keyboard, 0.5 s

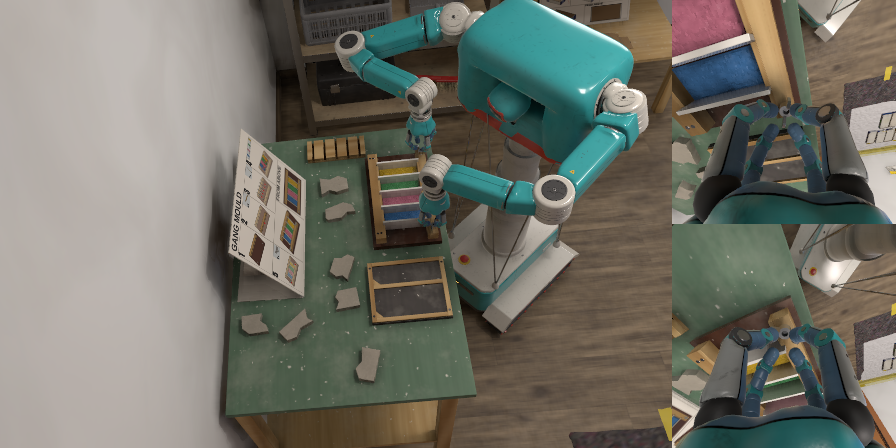R 111 1438 1265, 0 100 0, 41 0 -91, 21, tips 0 -17 123, 17 0 123, 0 17 123, -17 0 123. L 124 1439 984, 0 100 1, 84 0 55, 22, tips 0 18 123, 18 0 123, 0 -18 123, -15 0 123. Base. Camera 1509, -9 82 56, 99 11 0

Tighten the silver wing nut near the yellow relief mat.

R> d1 s1 q62 L> r1 q62 ring -3 0 1
